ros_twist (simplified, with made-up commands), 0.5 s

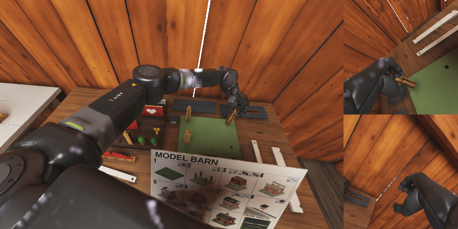R 410 -372 1290, 49 9 -87, 85 15 50, 40, tips 15 20 124, 21 74 125, 4 74 125, -12 75 122, -27 77 109. L 559 -101 916, -1 3 -100, -28 96 3, 21, tips 14 -31 125, 23 -67 124, 3 -67 124, -10 -40 66, -21 -39 59. Base. Head 22 51. Camera 68 25 1427, 57 24 -79, 38 -93 -1

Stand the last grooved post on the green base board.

right_twist: {linear: {x: 0.000, y: 0.000, z: 0.000}, angular: {x: 0.00, y: 0.00, z: 0.00}}
right_gripper: {position: 0.040}
right_thumb: {thumb_x: 0.000, thumb_y: 0.000, thumb_z: 0.000}
right_index: {index_x: 0.000, index_y: 0.000, index_z: 0.000}
right_middle: {middle_x: 0.000, middle_y: 0.000, middle_z: 0.000}
right_ring: {ring_x: 0.000, ring_y: 0.000, ring_z: 0.000}
right_little: {little_x: 0.000, little_y: 0.000, little_z: 0.000}
left_twist: {linear: {x: -0.019, y: 0.027, z: 0.106}, angular: {x: 0.00, y: 0.00, z: -0.09}}
left_gripper: {position: 0.038}
left_thumb: {thumb_x: 0.002, thumb_y: 0.018, thumb_z: 0.000}
left_index: {index_x: 0.002, index_y: -0.008, index_z: 0.002}
left_middle: {middle_x: 0.007, middle_y: -0.014, middle_z: 0.003}
left_ring: {ring_x: 0.000, ring_y: 0.000, ring_z: 0.000}
left_little: {little_x: 0.000, little_y: 0.000, little_z: 0.000}
cmd_vel: {linear: {x: 0.000, y: 0.000}, angular: {z: 0.000}}
head: {pan: 0.00, tilt: 0.00}
